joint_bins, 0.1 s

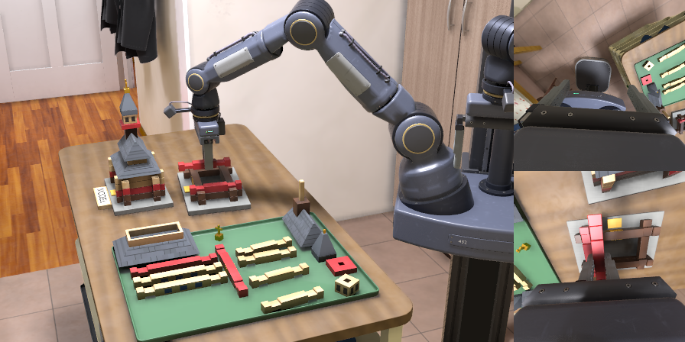R joints 79 25 -22 76 13 60 -38, 30 -706 108, 0 0 -100, -90 -44 0, 18. L joints -48 30 -1 80 -13 85 50, 373 -58 319, 0 0 -100, 0 -100 0, 110. Torso joints 579. Base. Camera 1584 -170 838, -88 -23 -42, -25 97 -1

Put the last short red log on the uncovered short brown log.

139 134 129 119 133 132 118 18 128 128 128 128 128 128 128 255 128 128 128 128
